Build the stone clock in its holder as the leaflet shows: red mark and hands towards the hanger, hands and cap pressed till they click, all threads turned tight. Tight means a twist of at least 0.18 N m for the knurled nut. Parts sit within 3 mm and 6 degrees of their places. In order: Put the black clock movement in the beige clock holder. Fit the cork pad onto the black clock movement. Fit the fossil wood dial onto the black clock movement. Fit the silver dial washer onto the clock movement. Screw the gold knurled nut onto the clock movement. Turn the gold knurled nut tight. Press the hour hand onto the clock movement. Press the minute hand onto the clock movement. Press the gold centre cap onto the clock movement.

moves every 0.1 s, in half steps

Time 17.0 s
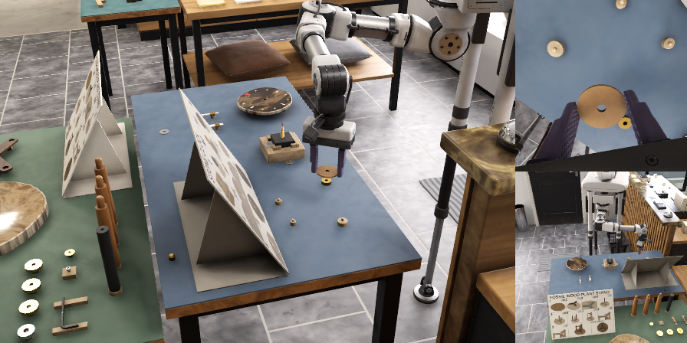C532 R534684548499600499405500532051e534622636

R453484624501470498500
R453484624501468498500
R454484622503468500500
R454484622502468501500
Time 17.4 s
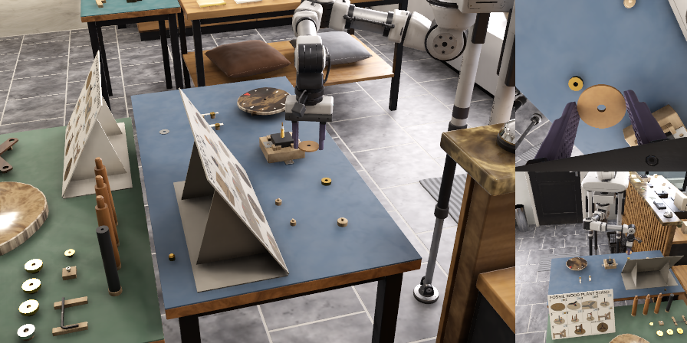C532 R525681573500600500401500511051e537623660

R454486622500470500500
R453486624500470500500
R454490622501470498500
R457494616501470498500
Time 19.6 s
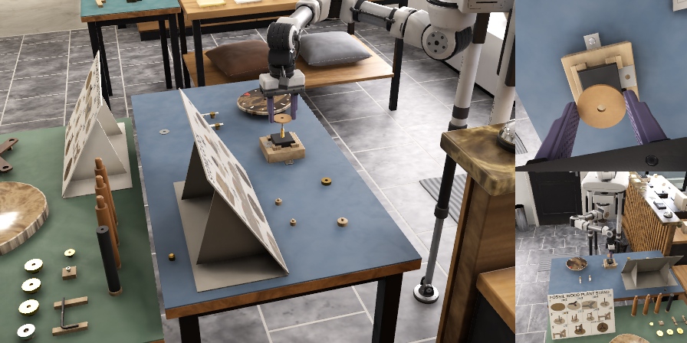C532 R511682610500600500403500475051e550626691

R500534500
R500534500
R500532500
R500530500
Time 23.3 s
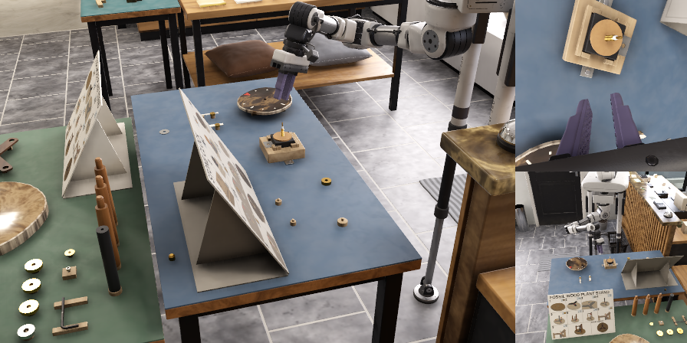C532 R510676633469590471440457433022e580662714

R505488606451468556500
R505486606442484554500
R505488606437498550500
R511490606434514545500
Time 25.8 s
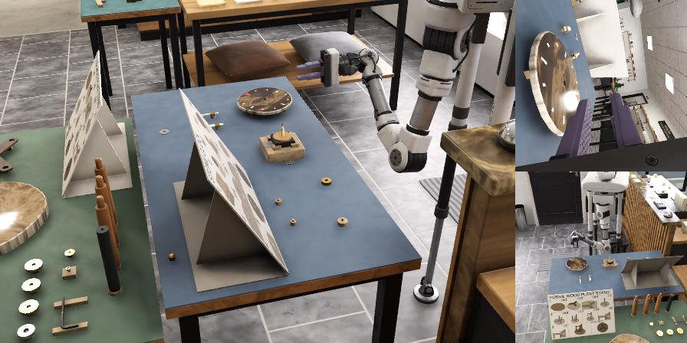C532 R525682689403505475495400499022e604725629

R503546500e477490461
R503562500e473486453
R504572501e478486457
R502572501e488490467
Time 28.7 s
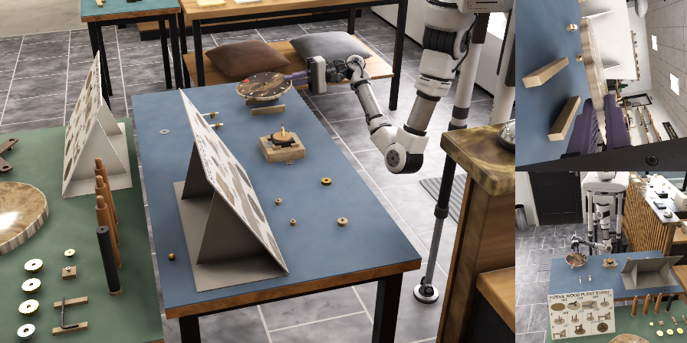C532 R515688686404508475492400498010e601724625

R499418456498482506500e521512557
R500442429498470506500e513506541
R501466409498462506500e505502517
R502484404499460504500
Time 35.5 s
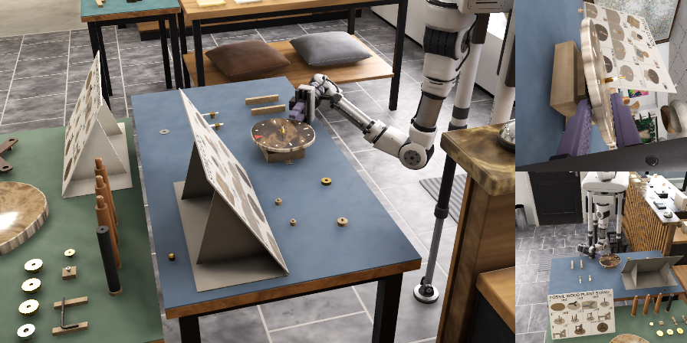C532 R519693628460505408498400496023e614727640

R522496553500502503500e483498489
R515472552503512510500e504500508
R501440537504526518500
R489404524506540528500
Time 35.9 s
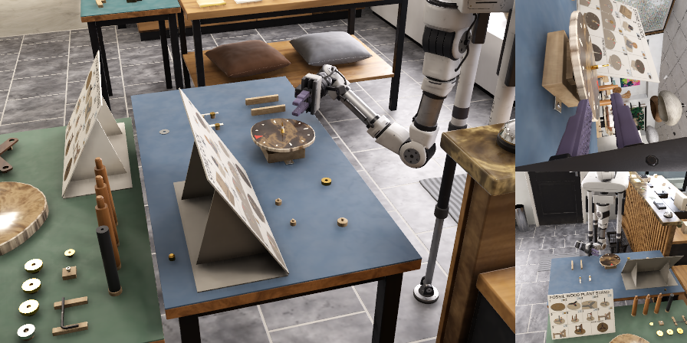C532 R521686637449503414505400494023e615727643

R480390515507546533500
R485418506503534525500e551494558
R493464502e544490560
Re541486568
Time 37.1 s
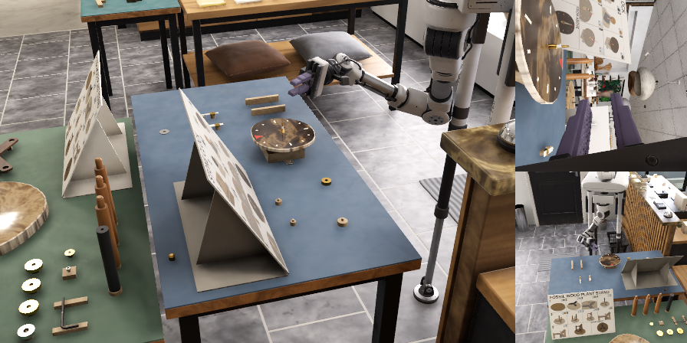C532 R518672639434497425517402489023e639713685

R479462514516518502500e497440584
R459430529532532502500e468422602
R442436541548528487500
R435466550556518468500
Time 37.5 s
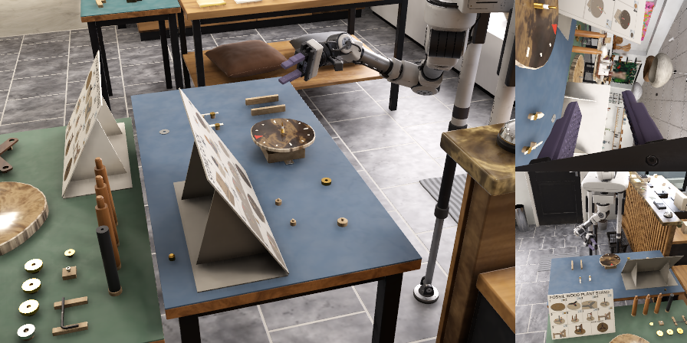C532 R510662645424518438509408463047e633697706

R431494555562508454500
R439506551563500450500
R448514546561492449500
R456516542560486450500
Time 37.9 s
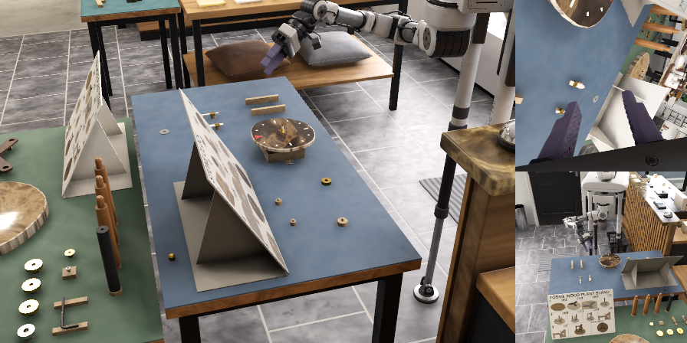C532 R498663655439565454482433428047e609660725

R466522537560478450500
R474524530558470452500
R481528524557464454500
R486528517553460455500e399402448
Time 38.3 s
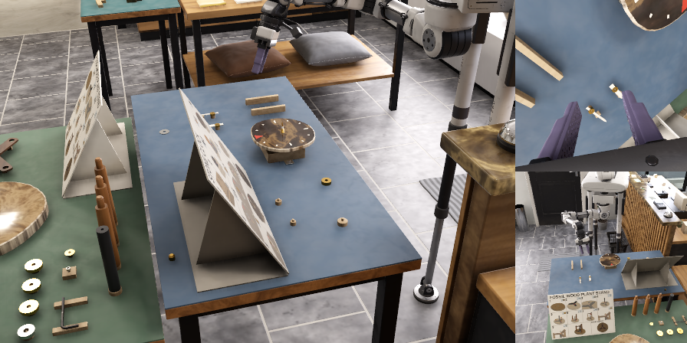C532 R493668660473594477485473405047e587634721

R493528512547460460500
R495524509537464466500
R499518504527472476500
R500512503518482484500
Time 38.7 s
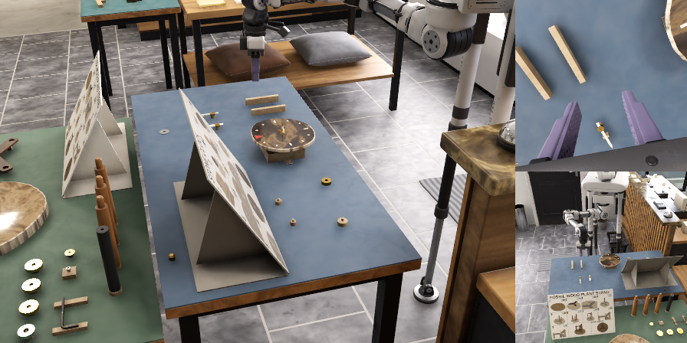C532 R492673661497600497504497400047e571623711

R500506503509490492500
R499504502504496495500
R499502502501498498500
hold
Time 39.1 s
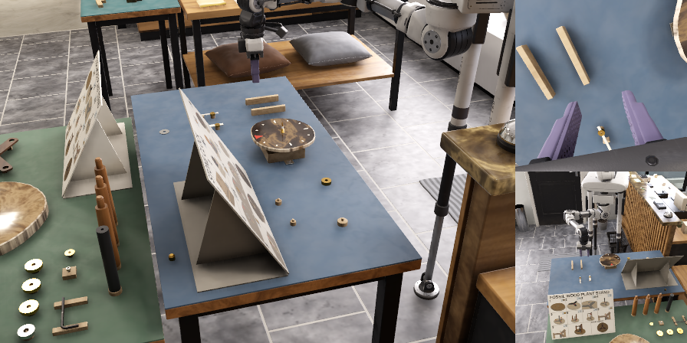C532 R492673662501600500508500400047e569622709

hold
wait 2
B502498500
B508492500
B518485500
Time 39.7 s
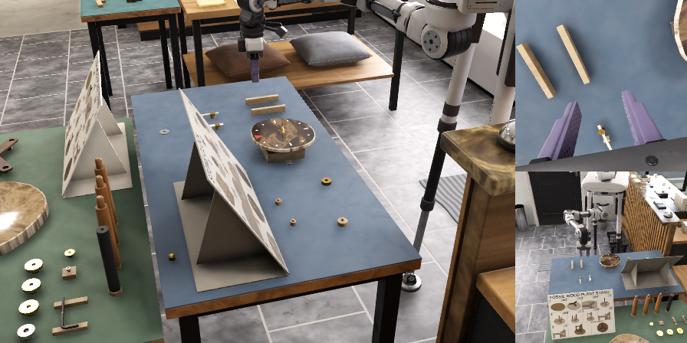C532 R492673662500600500508500400047e568622710

B528476500
B536469500
B542464501
B546461501
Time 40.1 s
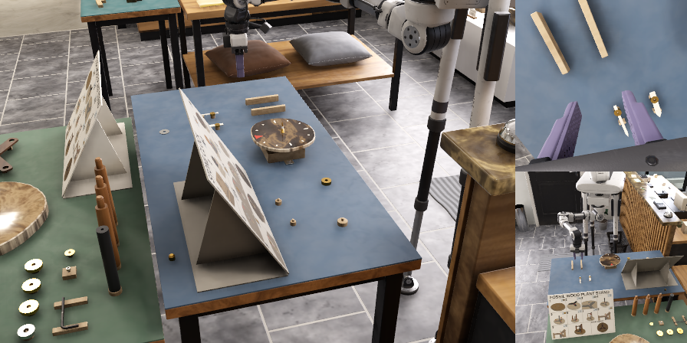C532 R479673674500600500508500400047e555622722

B548459501
B548458501
B546460501
B542464500
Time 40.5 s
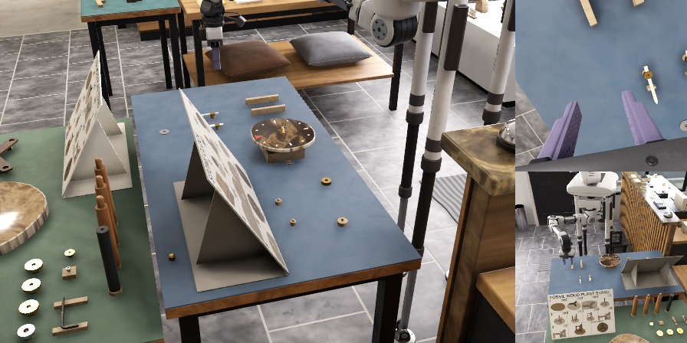C532 R460673691500600500508500400047e536622738

B536469500
B528476500
B519484500
B509492500
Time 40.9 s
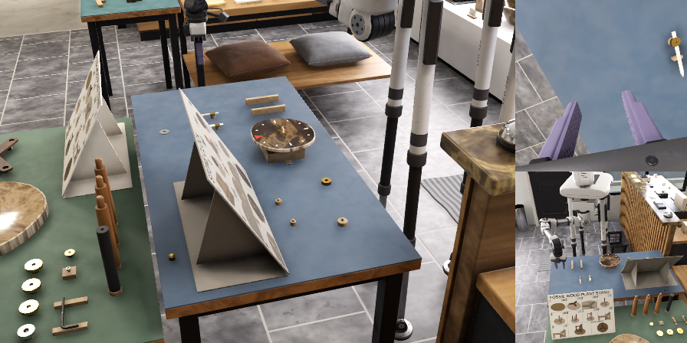C532 R448673701501600500508500400047e524622749

hold
hold
hold
hold
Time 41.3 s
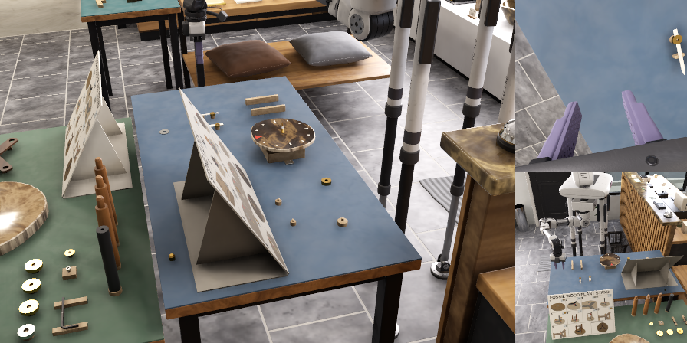C532 R448673702500600500508500400047e524622749

hold
hold
R496502489
R489508476
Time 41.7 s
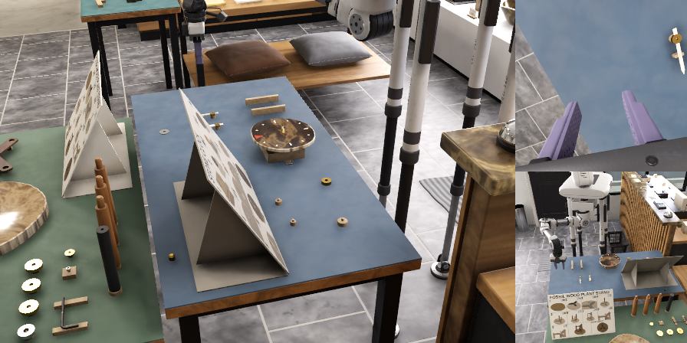C532 R447673701500600500508500400047e523622749

R479514453
R471520431
R461524408
R454530394
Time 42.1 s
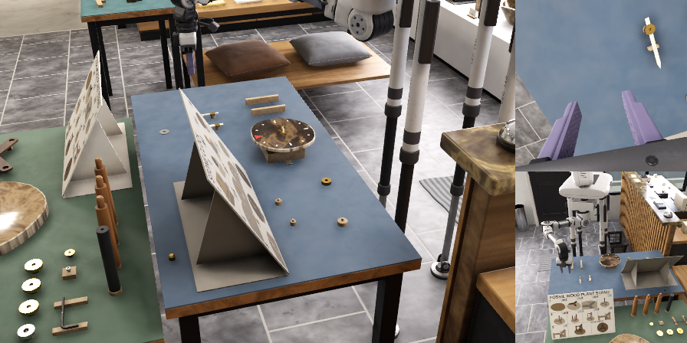C532 R440678686501600500508500400047e514624742

R451532387
R450532386
R450530386
R450530386
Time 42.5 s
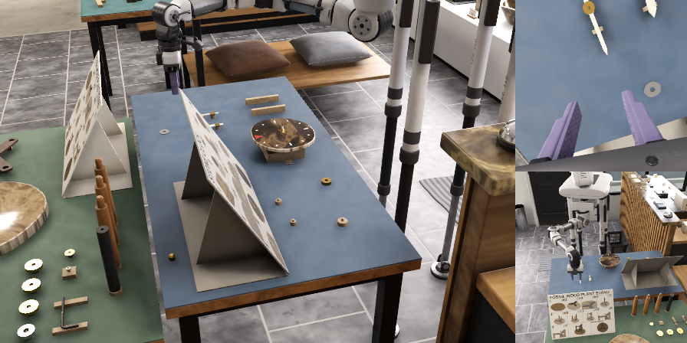C532 R430684663501600500508500400047e501627724

R454530394
R459526406500500503500
R471518434
R481510457
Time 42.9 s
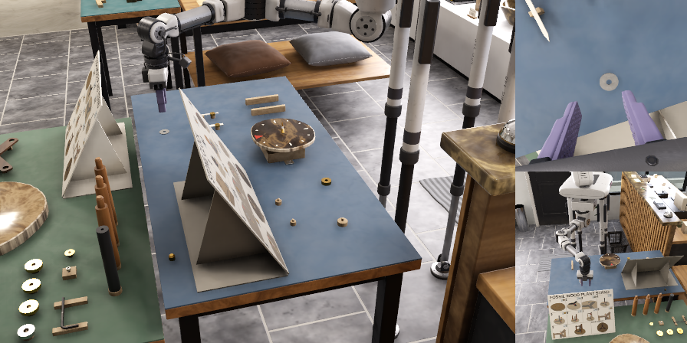C532 R423689646500600500508500400047e492630706

R489506479
R494502488
hold
hold
hold
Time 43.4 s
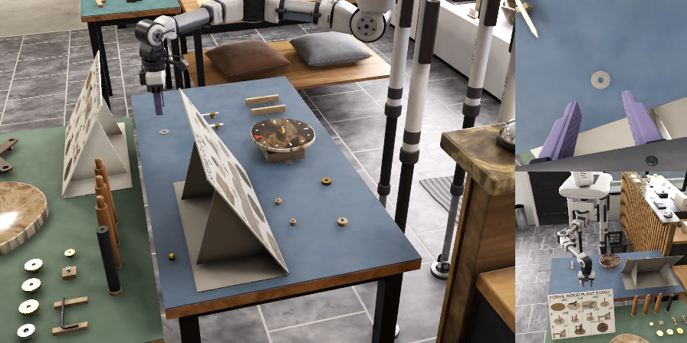C532 R422689644500600500508500400047e491630702

hold
hold
R500514500
R503528500
R504552501
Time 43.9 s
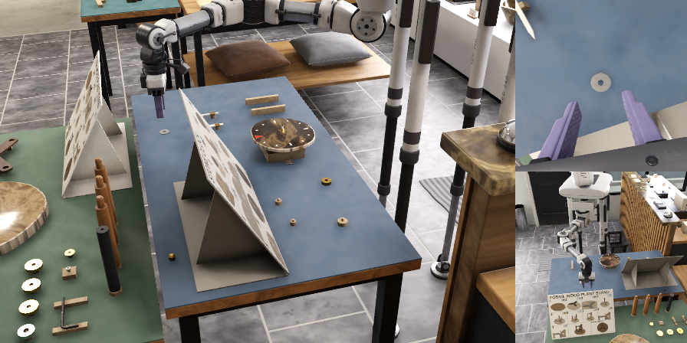C532 R422693644500600500508500400047e491632702

R504564501
R504568501
R503556500
R503542500
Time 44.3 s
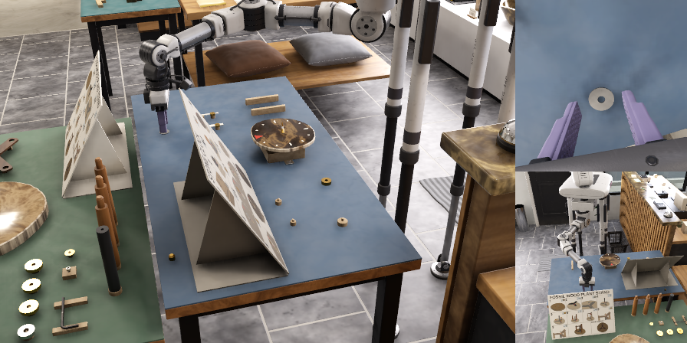C532 R423705644500600500508500400047e491638703

R500528500
R500516500
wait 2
R500502500500500500469
hold
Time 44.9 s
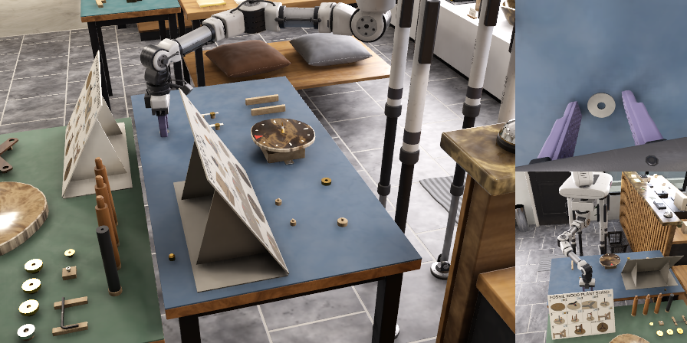C532 R423707644500600500508500400047e491640703

hold
hold
hold
hold
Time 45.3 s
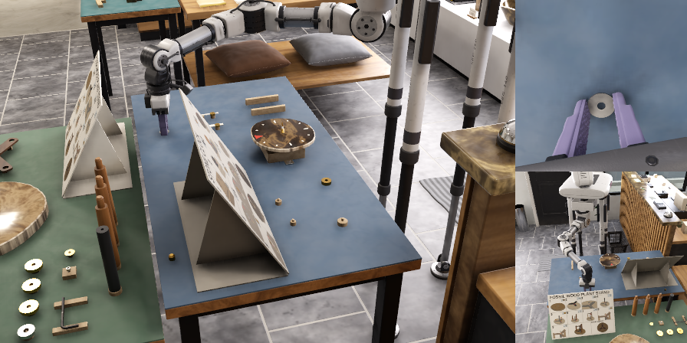C532 R423707644500600500508500400027e491639703

hold
hold
R500490500
R500474500
R501444498
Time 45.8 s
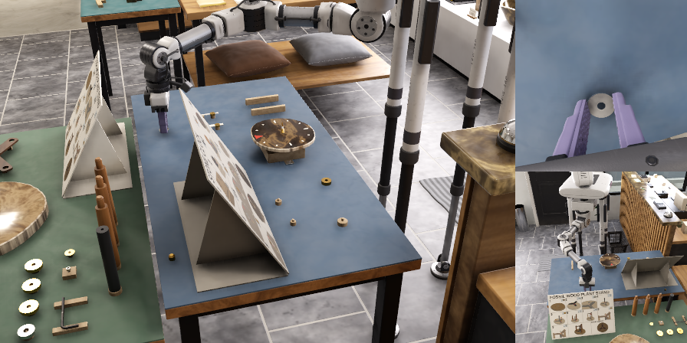C532 R423704644500600500508500400027e491638703

R510420497
R534408486
R567414474
R597440462501500498500
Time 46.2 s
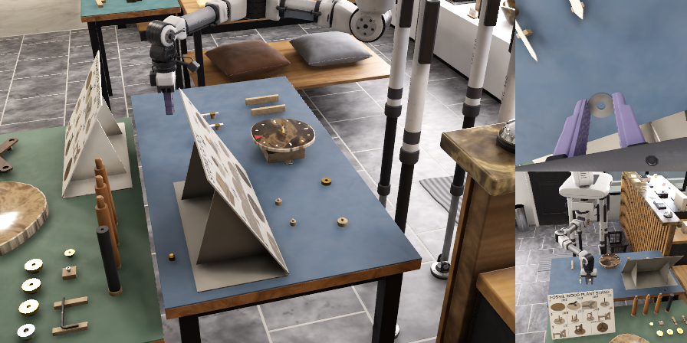C532 R432687641499600500508500400027e493630707

R612464456
R621482453
R624486450
R625486451
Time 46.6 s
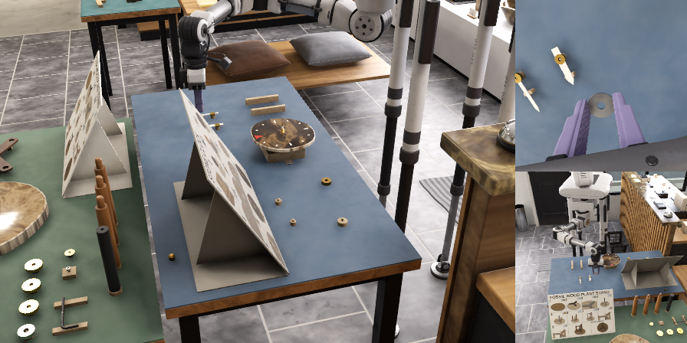C532 R455683631499600500508500400027e495625712

R624484450
R624484450
R624486450
R624488450
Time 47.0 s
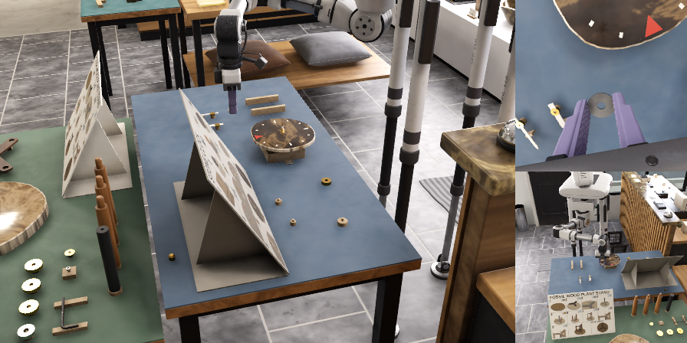C532 R480680621499600500508500400027e495621711

R624490450
R617496452e488494457
R606500456
R582502468
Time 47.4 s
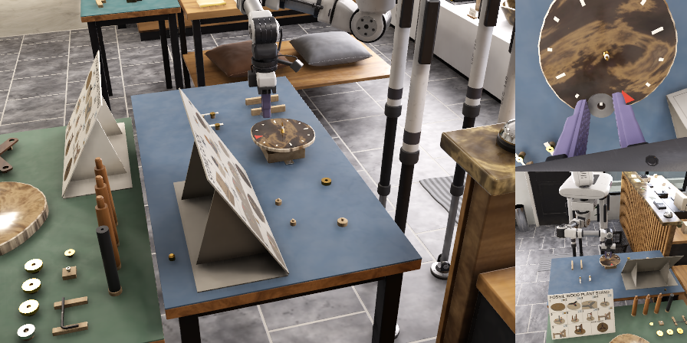C532 R502679612500600500508500400027e493619703

R556502478
R531504489
R516502492
R505502497
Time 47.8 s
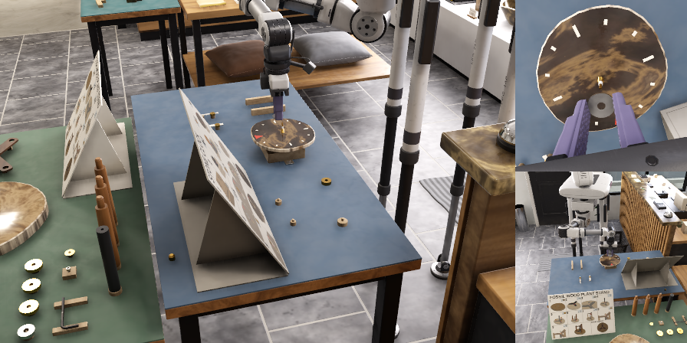C532 R508679610500600500508500400027e492618699

hold
R500500500
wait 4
R501500498
hold
hold
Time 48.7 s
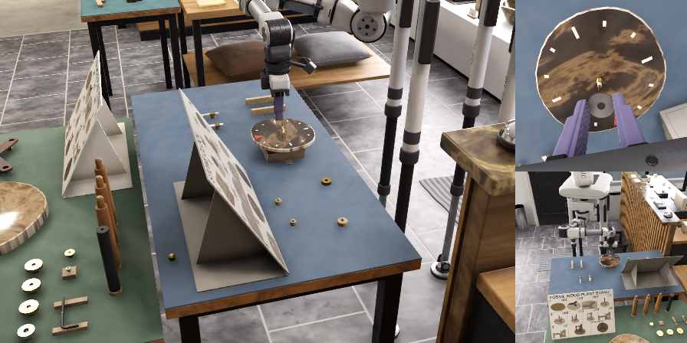C532 R508680610500600500508500400027e492618699

hold
R507504501
R513506500
R514506501
R510506500
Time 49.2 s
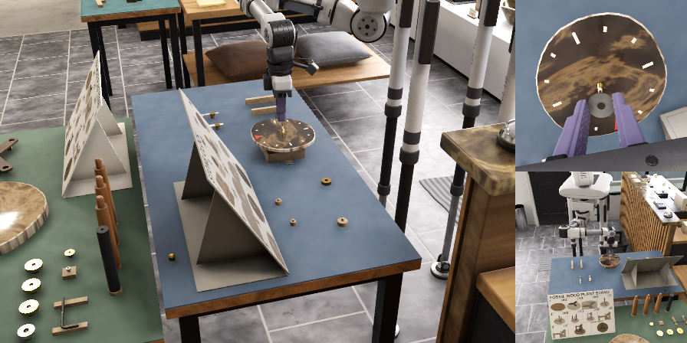C532 R510680610500600500508500400027e492618698

R506516499
R503526500
R502532501
R500532500
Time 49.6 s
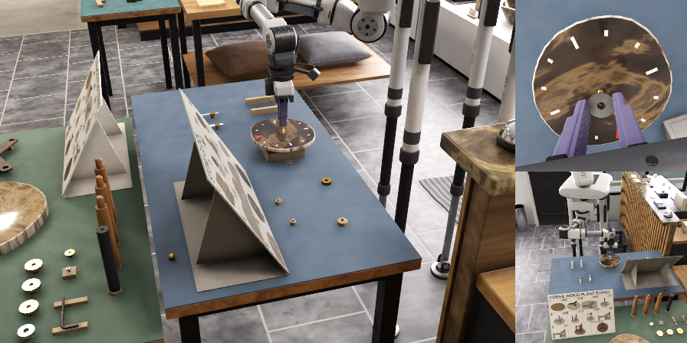C532 R511684610500600500508500400027e492620698

R500530500
R500526500
R500522500
R500518500
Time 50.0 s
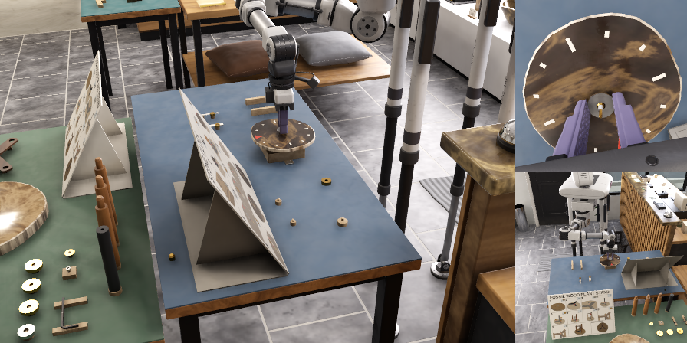C532 R511690610500600500508500400027e491623697

R500512500
hold
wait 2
R500500500500500500520
hold
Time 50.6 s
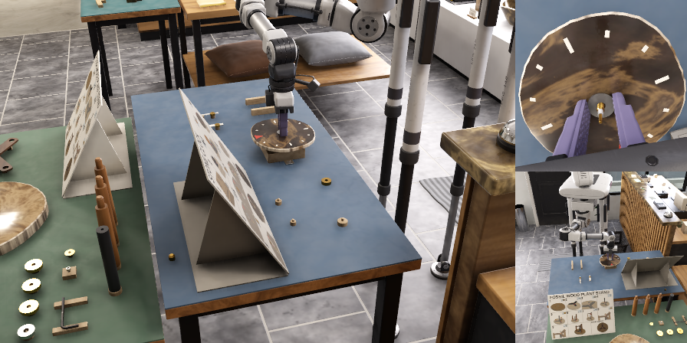C532 R511692610500600500508500400027e491623697

hold
hold
hold
hold
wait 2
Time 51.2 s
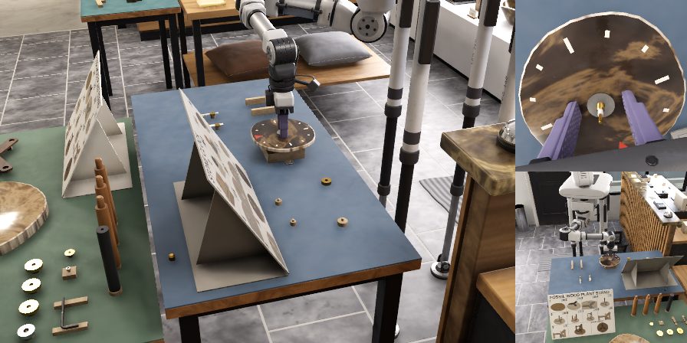C532 R511692610500600500508500400047e491623697

R500490500
R500476500
R502452497500498500500
R508438486500494500500
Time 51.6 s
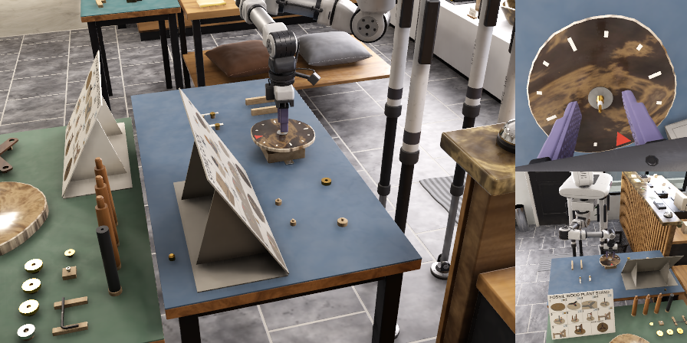C532 R511685609500600500509500400047e491621698

R529452457500478500500
R551482423500462500500
R564510403502452501500
R565522398502450501500
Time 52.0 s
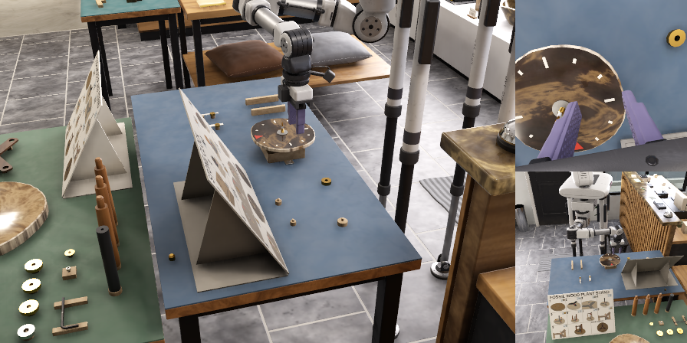C532 R520682596500600500530500405047e490619682

R565526401500448500500
R564526403498450499500
R560524412498456499500
R550520424498462499500
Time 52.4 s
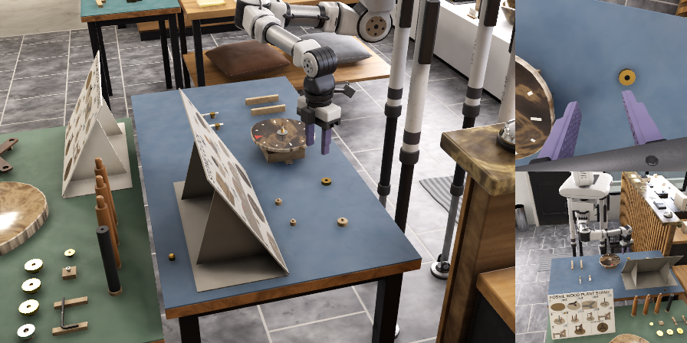C532 R534687575500600501562500422047e492623658

R535514446500474500500
R522510466500482500500
R512504482
R506502492497496500500
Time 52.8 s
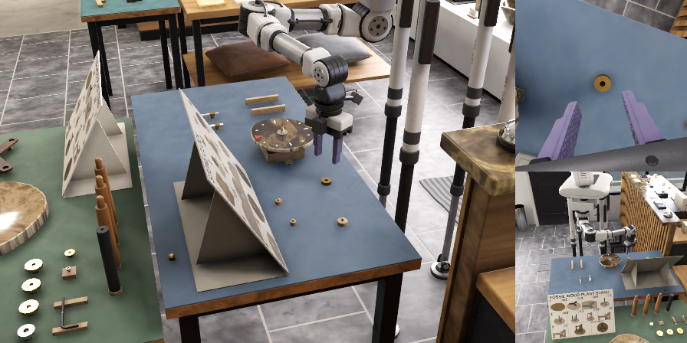C532 R538689569500600501571501429047e495625648

hold
R500500500
hold
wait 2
R500512500
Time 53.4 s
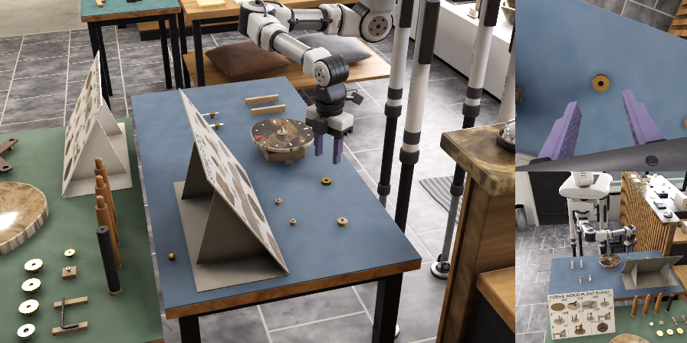C532 R538689569500600500571500430047e495625648

R500528500
R500550500
R500562500
R502564501
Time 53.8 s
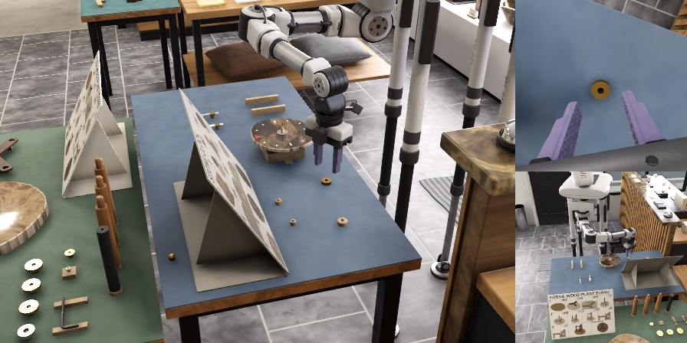C532 R538698569500600500571500430047e494629647

R500554500
R500540500
R500526500
R500514500
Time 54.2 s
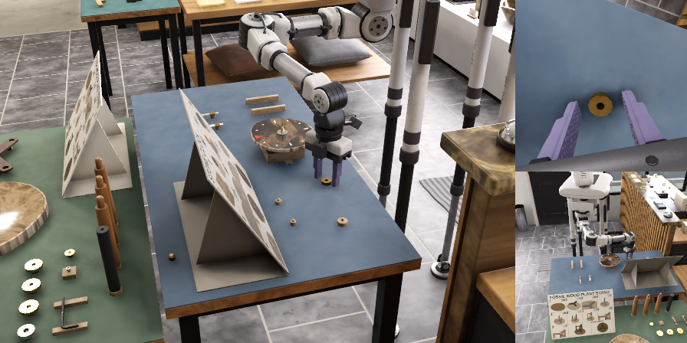C532 R538706569500600500571500430047e494633646

hold
hold
R500500500500500500466
hold
hold
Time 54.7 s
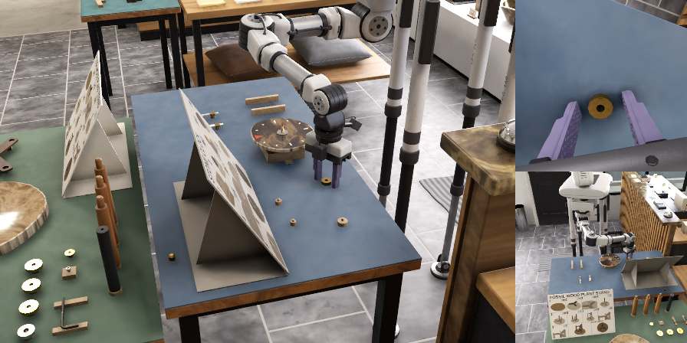C532 R538707569500600500571500430040e494634646

hold
hold
hold
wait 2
R500488500
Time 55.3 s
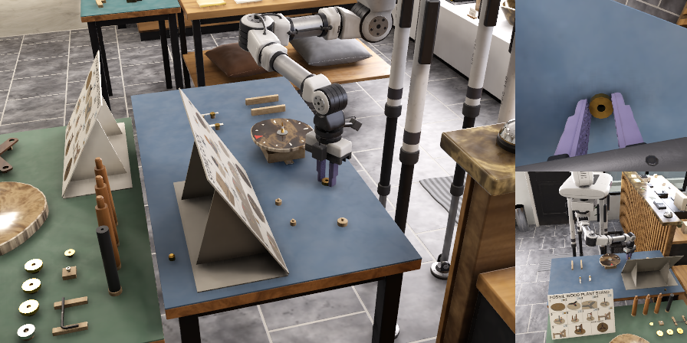C532 R538707569500600500571500430025e494634646

R499474502
R499448502500498500500
R495426506500496500500
R483408525501490498500
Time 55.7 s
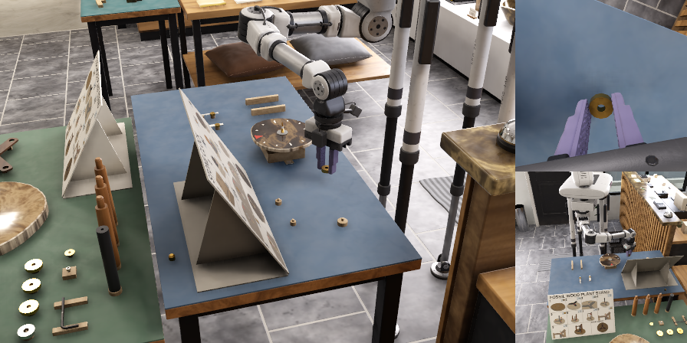C532 R537696570500600500572500431025e494629648

R466406547501482498500
R448422571501470498500
R438444588502464501500
R430464598502460501500
